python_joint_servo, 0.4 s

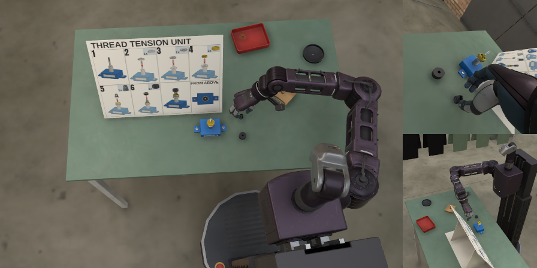R joints 80 29 -85 106 95 -58 -24, 415 56 46, 1 -1 -100, -12 99 -1, 25, tips 13 21 104, 20 58 105, 5 58 105, -8 34 56, -18 33 50. Torso joints 605. Base. Camera -66 281 1278, 33 -6 -94, -15 -99 0
arm.servo_j([1.395, 0.499, -1.487, 1.850, 1.662, -1.015, -0.420])
arm.gripper.move(0.025)
arm.move_thumb(0.013, 0.021, 0.104)
arm.move_index(0.020, 0.058, 0.105)
arm.move_middle(0.005, 0.058, 0.105)
arm.move_ring(-0.008, 0.034, 0.056)
arm.move_little(-0.018, 0.033, 0.050)
torso.move(0.605)
base.move(0.000, 0.000, 0.000)

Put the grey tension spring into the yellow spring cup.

arm.servo_j([1.387, 0.498, -1.492, 1.848, 1.654, -1.010, -0.423])
arm.move_thumb(0.013, 0.020, 0.104)
arm.move_middle(0.005, 0.057, 0.105)
arm.move_little(-0.017, 0.033, 0.050)
